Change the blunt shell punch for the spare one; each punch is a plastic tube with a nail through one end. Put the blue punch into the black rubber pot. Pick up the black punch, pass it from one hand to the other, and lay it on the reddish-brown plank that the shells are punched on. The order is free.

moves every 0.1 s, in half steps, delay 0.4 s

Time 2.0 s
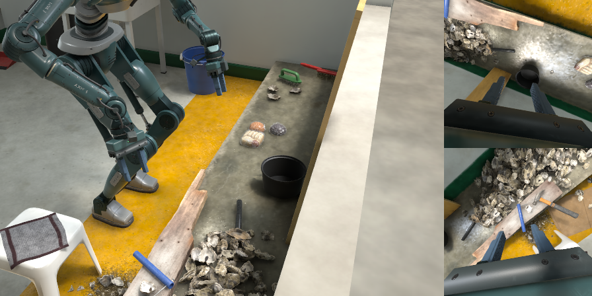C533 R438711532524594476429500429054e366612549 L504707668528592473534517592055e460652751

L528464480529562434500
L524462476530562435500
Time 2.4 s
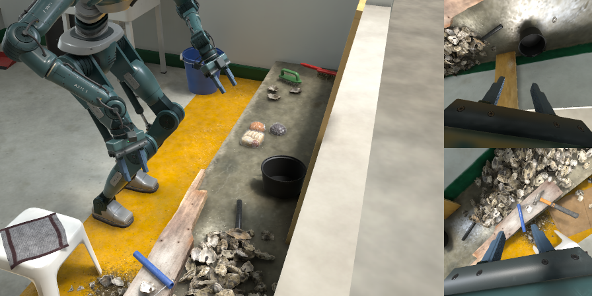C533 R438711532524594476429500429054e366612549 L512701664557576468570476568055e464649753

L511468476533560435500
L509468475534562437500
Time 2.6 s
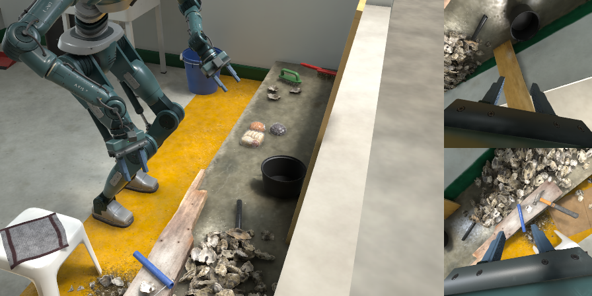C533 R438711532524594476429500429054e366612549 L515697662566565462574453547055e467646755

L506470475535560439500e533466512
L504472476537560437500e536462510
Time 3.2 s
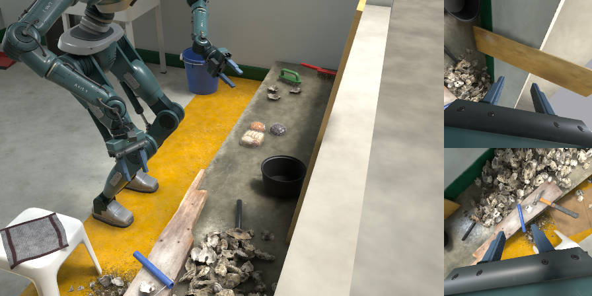C533 R438711532524594476429500429054e366612549 L518686654566537435532407480055e474639758

L493488485538560439500
L494490489538560439500
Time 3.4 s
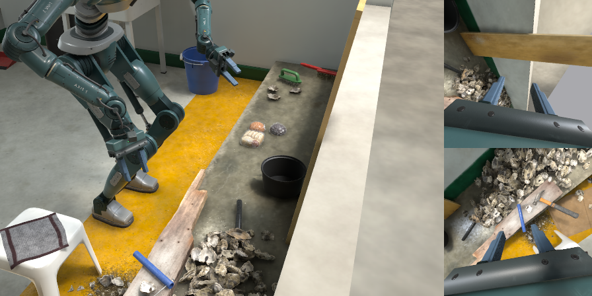C533 R438711532524594476429500429054e366612549 L518683652559532426504407463055e478635759

L494494492538560439500
L495494497540562440500
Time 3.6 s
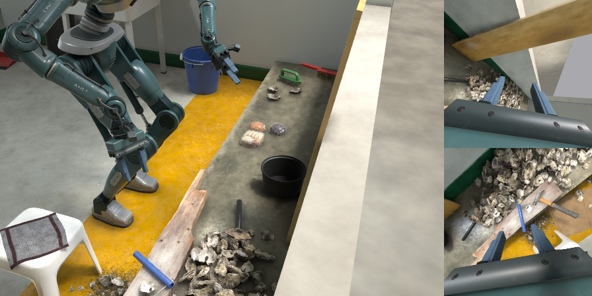C533 R438711532524594476429500429054e366612549 L518681649549530418475415453055e481631760

L495496497539562443500
L497498500538560445500e512484493
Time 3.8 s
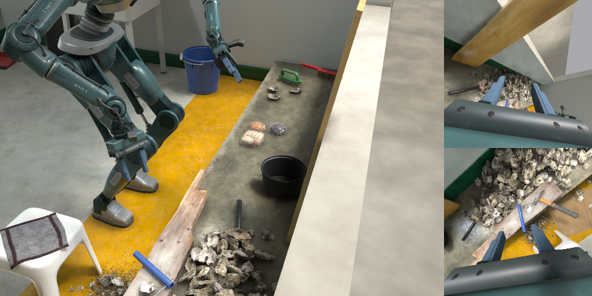C533 R438711532524594476429500429054e366612549 L517680648537533413447431451055e485627760

L497502502534554450500
L498502504527542463500
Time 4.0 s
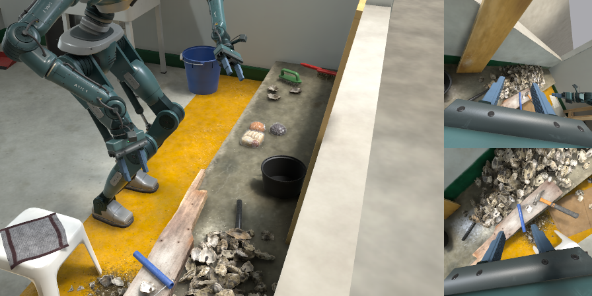C533 R438711532524594476429500429054e366612549 L517680647529537411429446455055e487623760

L500500503517528479500
L500500500508514491500
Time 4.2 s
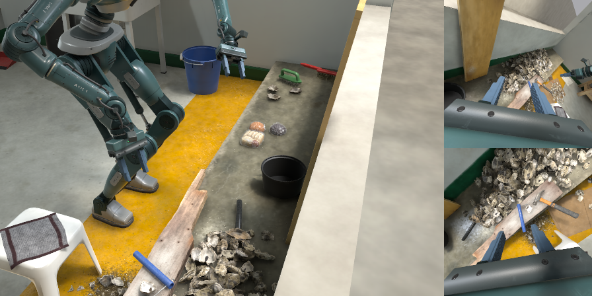C533 R438711532524594476429500429054e366612549 L516679647515547413408474471055e490619759

L500500500
L500500500
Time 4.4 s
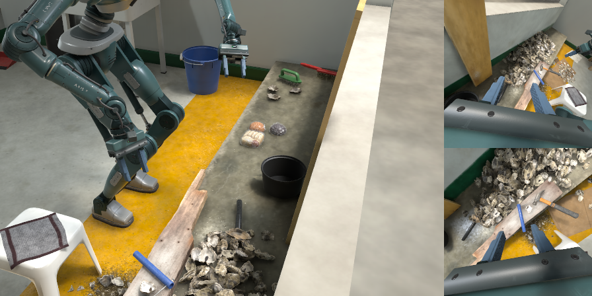C533 R438711532524594476429500429054e366612549 L516679647508555417401494487055e491618758

hold
hold
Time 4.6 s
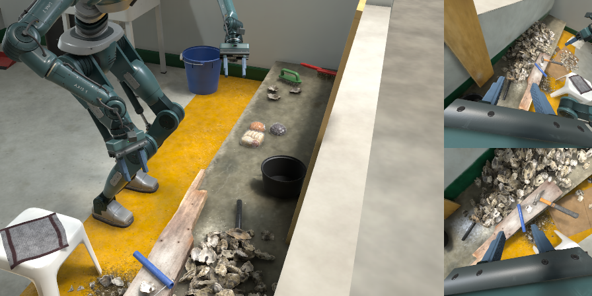C533 R438711532524594476429500429054e366612549 L516679647504558419400501495055e492616757

R500506500 L500504500
R500512500e500514500 L500512500e500512500
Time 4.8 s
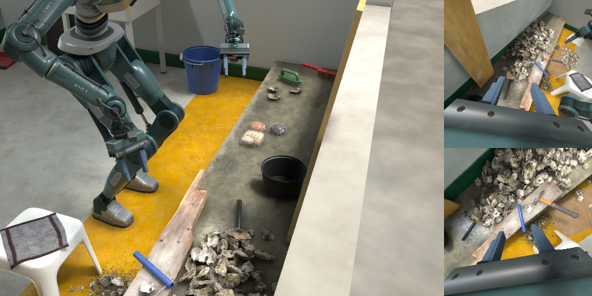C533 R438711532524594476429500429054e366612549 L516679647504559419400501496055e493616756

R500520500e500522500 L500520500e500522500
R500528500e499530498 L500528500e501530502
R500536500e500536500 L500534500e501536502
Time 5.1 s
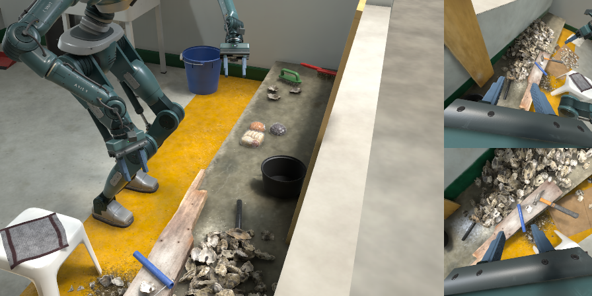C533 R438711532524594476429500429054e366612549 L516679647504559419400501495055e492616757

R498544501e500544500 L500544500e500544500
R500550500e501548502 L500550500e499548498
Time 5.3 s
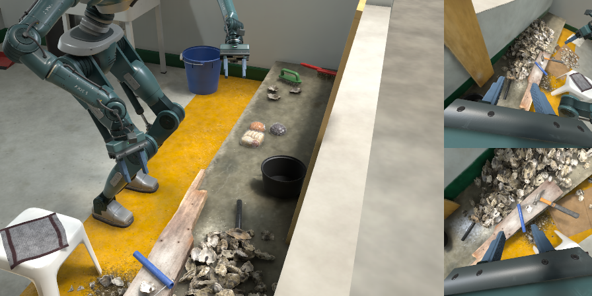C533 R438713532524594476429500429054e366613549 L516681647504559419400501495055e492617756

R500556500e502556503 L500556500e498552497
R500554500e502554503 L500554500e498550497
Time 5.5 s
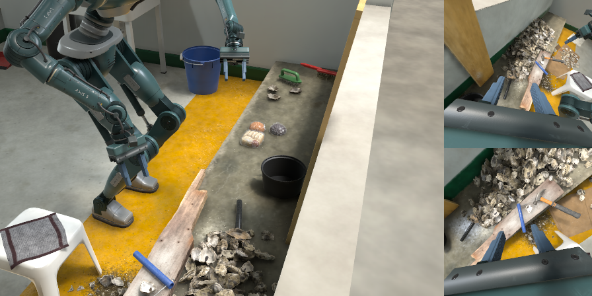C533 R438716532524594476429500429054e366616549 L516684647504559419400501495055e492620757

R500542500e500544500 L500544500e500544500
R500542500e500542500 L500542500e500544500
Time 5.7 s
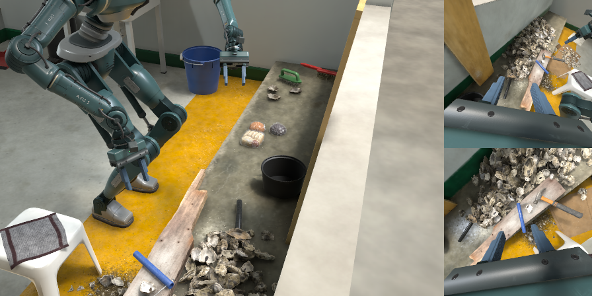C533 R438721532524594476429500429054e366621549 L516689647504559419400501495055e492625757

R500544500e500544500 L500544500e500544500
R500546500e501546502 L500546500e500544500
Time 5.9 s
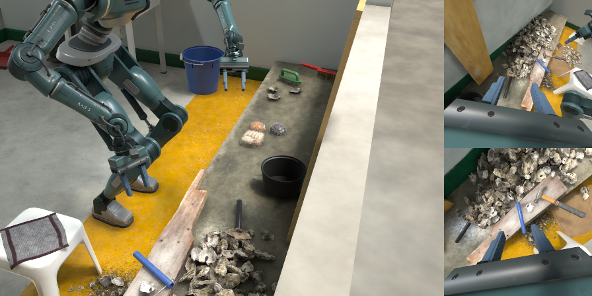C533 R438727532524594476429500429054e366627549 L516695647504559419400501495055e492630756

R502540499e500542500 L500542500e500542500
R500538500e502540499 L500540500e500540500
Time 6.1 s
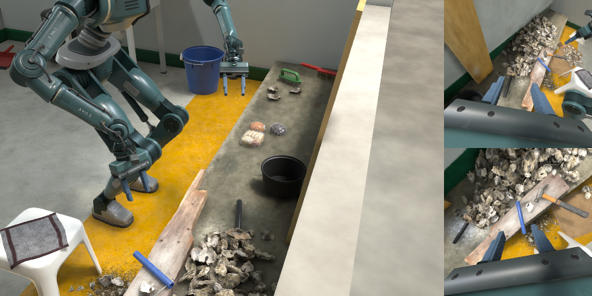C533 R438731532524594476429500429054e366631550 L516699647504559419400501495055e492635756

R500538500e502540499 L500540500e500540500
R500540500e502540499 L500540500e500540500
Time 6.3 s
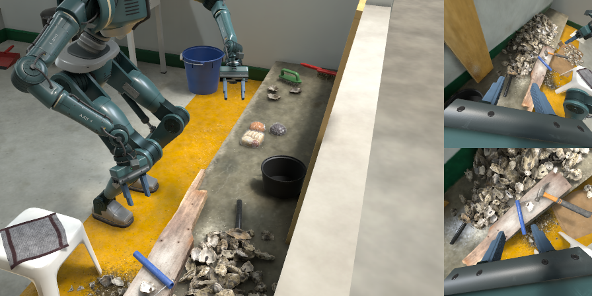C533 R438735532524594476429500429054e366636550 L516703647504559419400501495055e492639756

R500540500e500540500 L500538500e500540500
R500540500e500540500 L500540500e500540500
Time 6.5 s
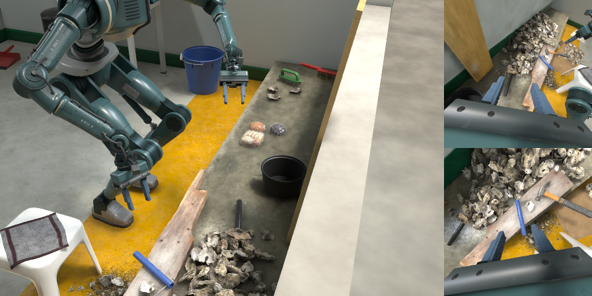C533 R438740532525594476429500429054e366641550 L516708647504559419400501495055e492644756

R500540500e500542500 L500540500e500540500
R500542500e500542500 L500542500e500540500
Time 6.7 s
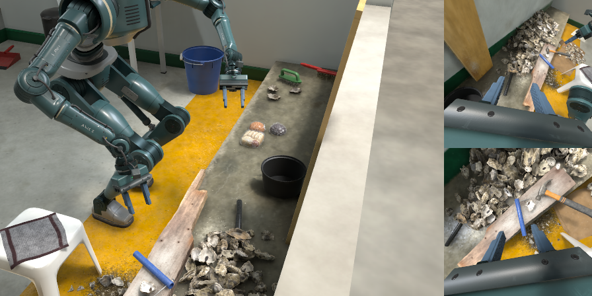C533 R438744532524594476429500429054e366645550 L516713647504559419400501495055e492648756

R500540500e500540500 L500540500e500540500
R500540500e502540499 L500540500e500540500
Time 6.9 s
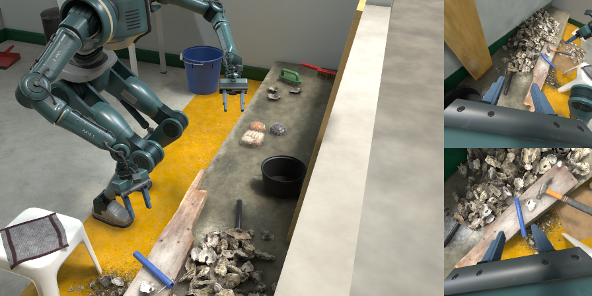C533 R438748532524594476429500429054e366649549 L516717647504559419400501495055e492652756

R500538500e502540499 L500540500e501540502
R500542500e500542500 L500542500e500542500
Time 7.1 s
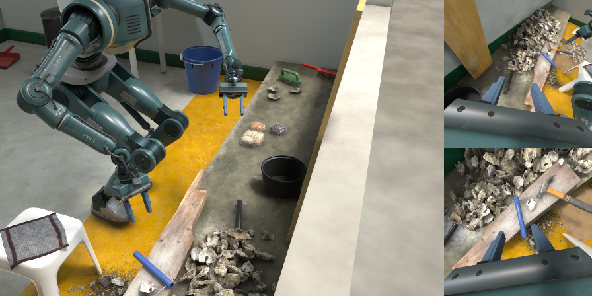C533 R438753532524594476429500429054e366653550 L516721647504559419400501495055e492656756

R500542500e500542500 L500540500e500542500
R500542500e500544500 L500542500e500542500
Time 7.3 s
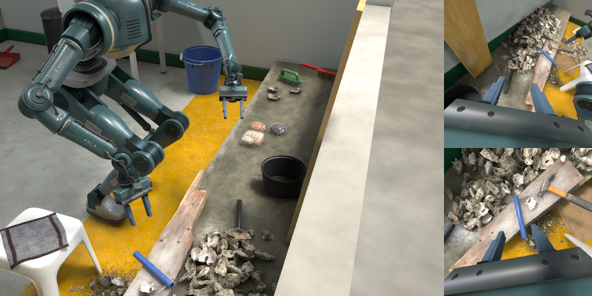C533 R438757532524594476429500429054e366657550 L516725647504559419400501495055e492661756

R500542500e500542500 L500542500e500542500
R500542500e500542500 L500544500e500542500
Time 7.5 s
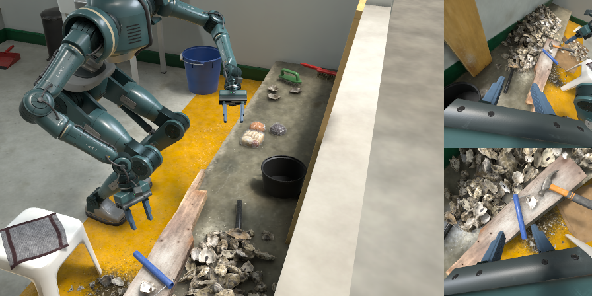C533 R438761532524594476429500429054e366661549 L516729647504559419400501495055e492665756

R500542500e502542499 L500542500e500542500
R500542500e500542500 L500542500e500542500
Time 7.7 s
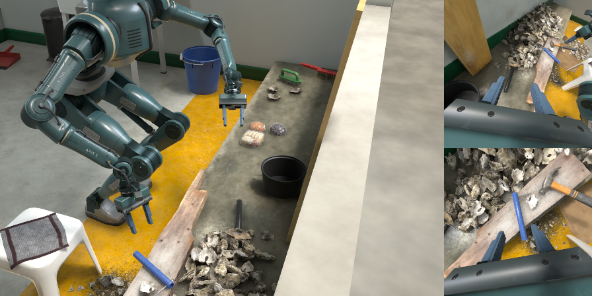C533 R438766532524594476429500429054e366666549 L516734647504559419400501495055e492669756

R500542500e500542500 L500542500e500542500
R500542500e500544500 L500542500e500542500
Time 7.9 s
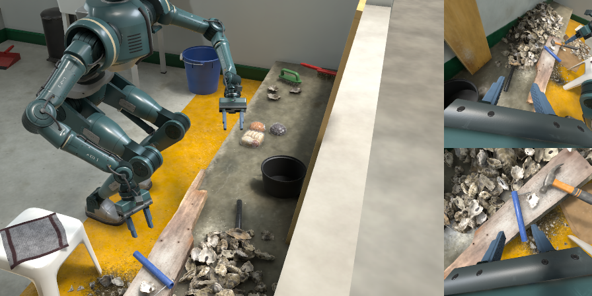C533 R438770532524594476429500429054e366670549 L516738647504559419400501495055e492674756

R500544500e500544500 L500544500e500544500
R500542500e500542500 L500542500e500542500
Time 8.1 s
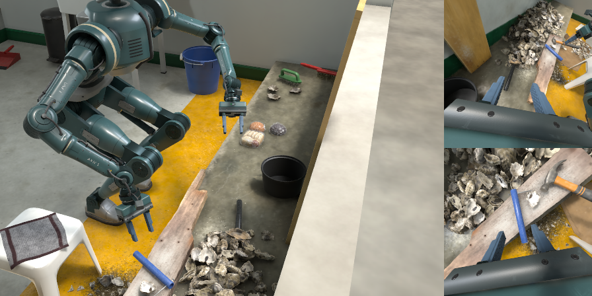C533 R438773532524594476429500429054e366675549 L516742647504559419400501495055e492678756

R500540500e502540499 L500540500e501540502
R500532500e499534496 L500532500e502536503
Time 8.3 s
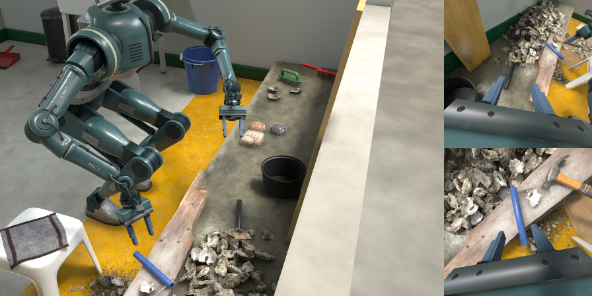C533 R438779532524594476429500429054e366679549 L516747647504559419400501495055e492682756

R500524500e499526496 L500524500e502528503
R500514500e500516497 L500514500e501516502
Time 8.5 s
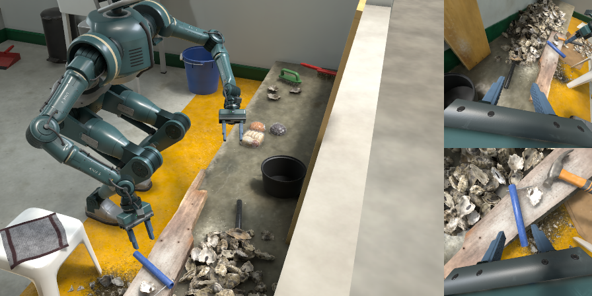C533 R438783532524594476429500429054e366684549 L516752647504559419400501495055e492687756

Le500506500
hold
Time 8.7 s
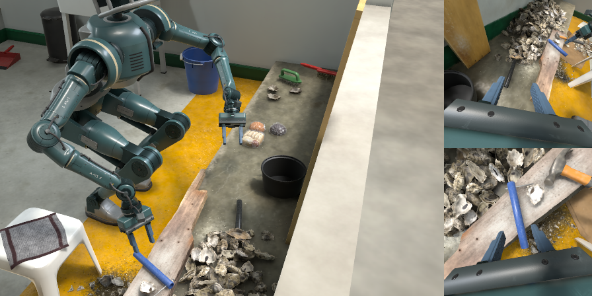C533 R438787532524594476429500429054e366688549 L516756647504559419400501495055e492691756

R500502500
hold
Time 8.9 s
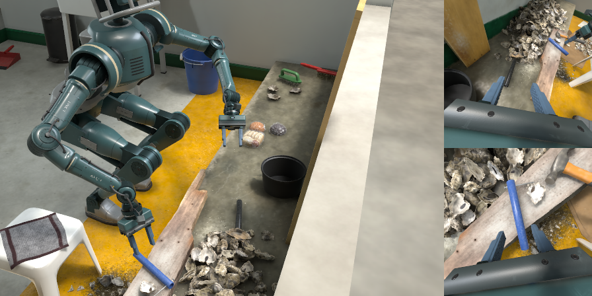C533 R438789532525594476429500429054e366691549 L516758647504559419400501495055e493694757

L500502500
R500502500
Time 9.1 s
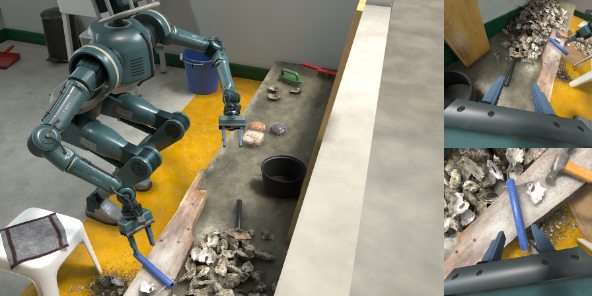C533 R438790532524594476429500429054e366691549 L516758647504559419400501495055e493695757

R505508493
R512518486
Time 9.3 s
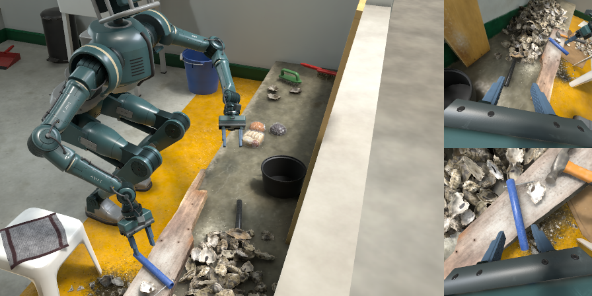C533 R438790532524594476429500429054e366691549 L516758647504559419400501495055e493695757

R521530475
R528540468
R526542469
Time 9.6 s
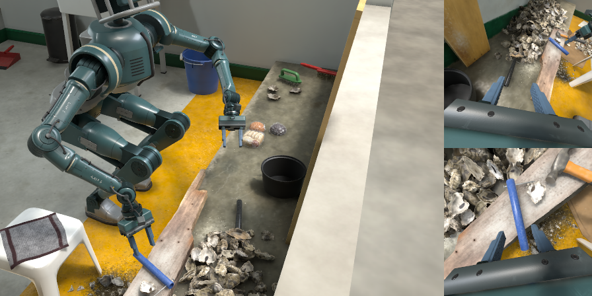C533 R438790532524594476429500429054e366691549 L516758647504559419400501495055e493695757

R520540477
R515538483
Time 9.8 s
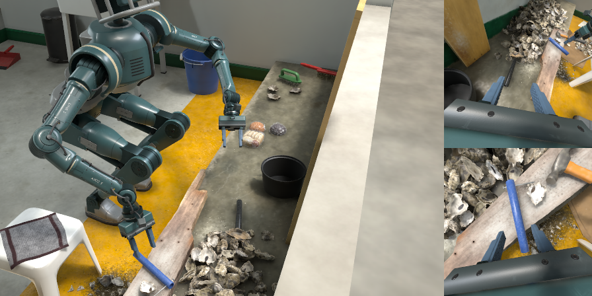C533 R439792531524594476429500429054e367694550 L516758647504559419400501495055e493695757

R511536488500500500460
R509532493500502500460
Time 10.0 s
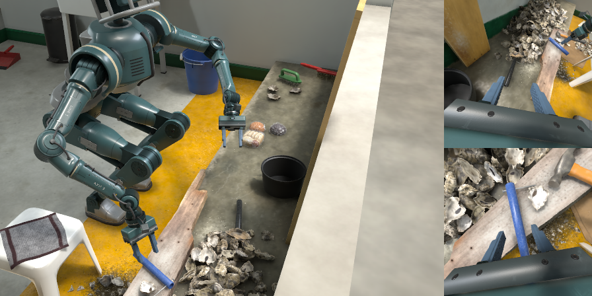C533 R442796528524594476429500429054e369699551 L516758647504559419400501495055e493695757

R506526495500502500460
R502514496498500501460
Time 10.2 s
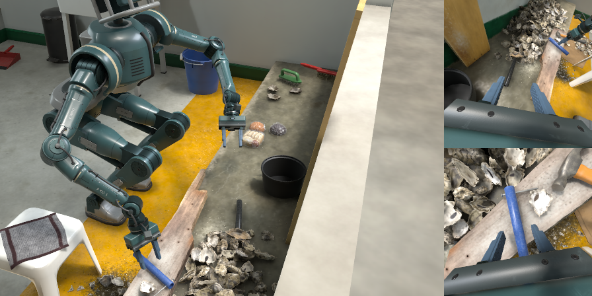C533 R445800525524594476429500429054e372703553 L516758647504559419400501495055e493695757

R500504497500500500464
hold
